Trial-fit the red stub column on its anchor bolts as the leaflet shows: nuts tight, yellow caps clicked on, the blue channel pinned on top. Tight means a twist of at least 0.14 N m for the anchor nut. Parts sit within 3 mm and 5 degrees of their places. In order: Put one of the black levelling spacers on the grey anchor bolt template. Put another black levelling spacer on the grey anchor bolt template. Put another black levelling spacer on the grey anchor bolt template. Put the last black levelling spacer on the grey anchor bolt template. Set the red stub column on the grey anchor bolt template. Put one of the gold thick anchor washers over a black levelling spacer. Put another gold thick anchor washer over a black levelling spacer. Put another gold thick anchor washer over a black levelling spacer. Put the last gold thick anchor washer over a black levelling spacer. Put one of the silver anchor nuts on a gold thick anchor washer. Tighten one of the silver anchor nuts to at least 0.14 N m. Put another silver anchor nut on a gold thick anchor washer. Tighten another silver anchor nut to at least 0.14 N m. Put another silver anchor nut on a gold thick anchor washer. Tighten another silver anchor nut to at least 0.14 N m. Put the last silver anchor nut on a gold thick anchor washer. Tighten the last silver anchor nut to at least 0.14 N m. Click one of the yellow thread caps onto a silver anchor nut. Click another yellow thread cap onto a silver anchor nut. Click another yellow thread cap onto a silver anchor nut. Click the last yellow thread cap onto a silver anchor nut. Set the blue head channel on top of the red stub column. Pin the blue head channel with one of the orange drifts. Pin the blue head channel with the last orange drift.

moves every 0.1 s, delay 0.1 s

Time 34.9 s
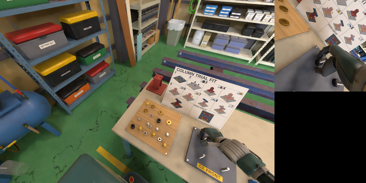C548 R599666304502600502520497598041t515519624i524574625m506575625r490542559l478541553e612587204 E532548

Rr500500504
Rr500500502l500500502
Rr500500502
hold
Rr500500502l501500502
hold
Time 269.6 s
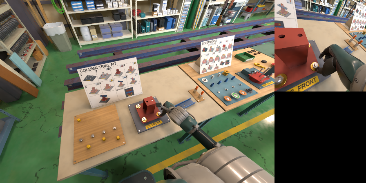C549 R539658342469594513538500593020t509522624i515570625m506543574r490541566l479539559e595614246 E480549

R487500509t509503501
R490500510t510507500
R492500502t507510500
R487501480t502507499e498502488
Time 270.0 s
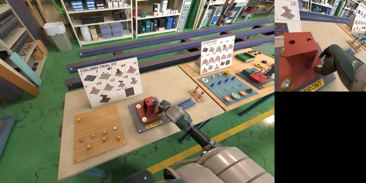C549 R535658345468594513538500593020t518522625i515571625m506543574r490541566l479539559e593617249 E480549

R485500466t498501500
R494499474t496498500
R504499489
R510500498t498498500
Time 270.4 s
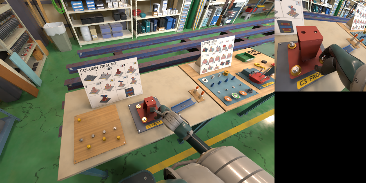C549 R532658335468594513538500593017t516525625i515571626m506543574r490541566l479539559e592618243 E480549

R514501498
R514500492
R510500492i499495499
R503500504
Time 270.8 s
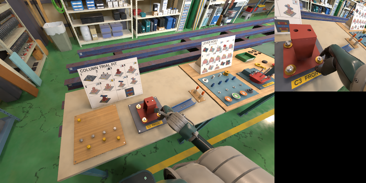C549 R537658334468594513538500593022t515523625i515577626m506543574r490541566l479539559e595614239 E480549

R499500515i500491499
R498500513i501493499
Ri500498500
Ri500501500
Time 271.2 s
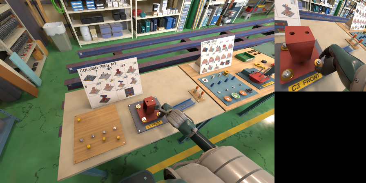C549 R537658338468594513538500593017t515523624i515568625m506543574r490541566l479539559e595615243 E480549

hold
R496499498
R484499493i500501500
R479499490e491508498
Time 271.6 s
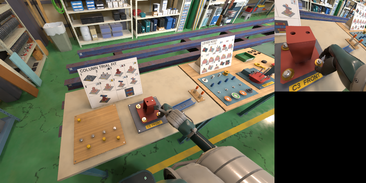C549 R535658338468594513538500593018t515523624i515570625m506543574r490541566l479539559e594615243 E480549

R489499492e498501497
R503500495e506495495
R511500497e510492495
R514500497i499499500e510490494
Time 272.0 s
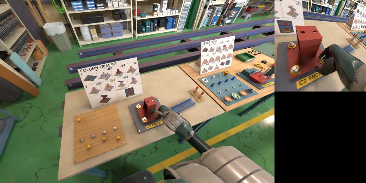C549 R532658335468594513538500593019t515523624i516571625m506543574r490541566l479539559e593617242 E480549

R514500492e510490490
R511500488i498495500e508491488
R507500488i499492499e506493489
R506500497i500490499e506494497
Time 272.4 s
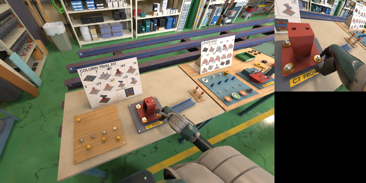C549 R537658332468594513538500593021t515523624i514576626m506543574r490541566l479539559e596613239 E480549

R511500519i501491499e507495514
R514500533i501496500e507496525
R505499525i500501500e502499520
R494499509i500503500e497503510
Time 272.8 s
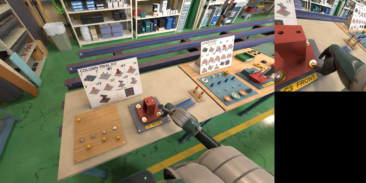C549 R542658341468594513538500593017t515523624i515567625m506543574r490541566l479539559e598611243 E480549

R487499500e494506505
R485499500
R486499506t507501500
R487500510t509503500
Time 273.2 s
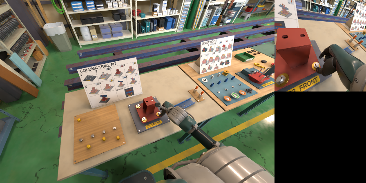C549 R538658342469594513538500593022t509519624i515570625m506543574r490541566l479539559e596614248 E480549

R490500510t510507500
R492500501t506510499
R487500480t502507499
R485500466t498501500
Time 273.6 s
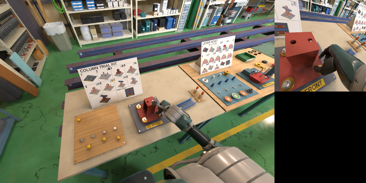C549 R534658343468594513538500593017t519525624i515570625m506543574r490541566l479539559e593616249 E480549

R493499473t497498500
R504500489t497498500
R511501498t498498500
R514501498
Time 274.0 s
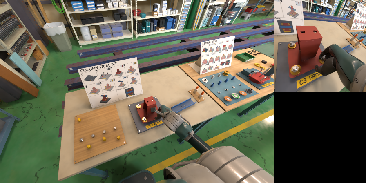C549 R532658335468594513538500593018t516524624i516570625m506543574r490541566l479539559e593617242 E480549

R514501493e512488493
R512500488i498496499
R508500488i499492499
R506500497i500491499
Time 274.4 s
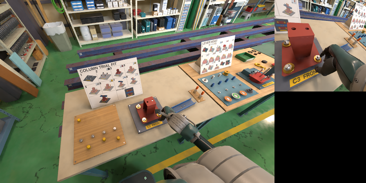C549 R538658332468594513538500593021t515523624i514576626m506543574r490541566l479539559e597613239 E480549

R510500519i500492499
R513500533i500498500
R505500525i500501500
R495499510
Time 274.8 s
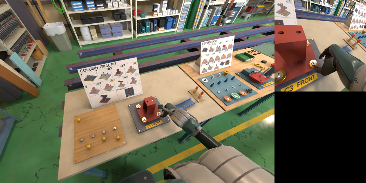C549 R542658341468594513538500593018t515523624i515569625m506543574r490541566l479539559e598611244 E480549

R488498500
R485499500t503502500
R485500505t506502501
R488500510t508504501e495506511
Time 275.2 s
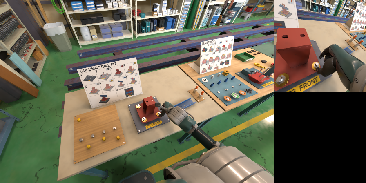C549 R538658342468594513538500593022t509519624i515570625m506543574r490541566l479539559e596614248 E480549

R491500511t509507500e496504511
R492500502t506509499e496503503
R487500480t502508499e496504486
R484499465t498501500e497503476
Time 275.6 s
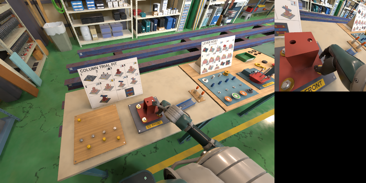C549 R534658343468594513538500593017t518525624i515570625m506543574r490541566l479539559e594616250 E480549

R493499473t497498500e502499481
R504499489t497497500
R511500499
R514501499
